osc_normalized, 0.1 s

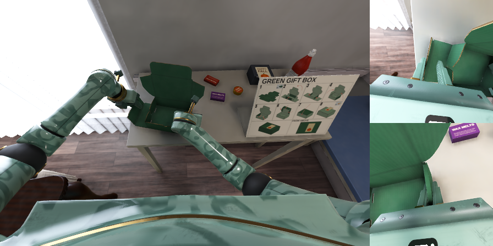R 514 -35 24, 66 -15 -73, -22 -98 1, 8. L 548 218 59, 26 -19 -95, -22 -97 14, 28. Base. Camera 146 -1 583, 50 -1 -86, -2 -100 0

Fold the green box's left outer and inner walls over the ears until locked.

[0.000, 0.000, 0.000, 0.000, 0.000, 0.000, 0.88, 0.002, 0.000, -0.016, 0.073, -0.037, 0.015, 0.72, 0.000, 0.000, 0.000]
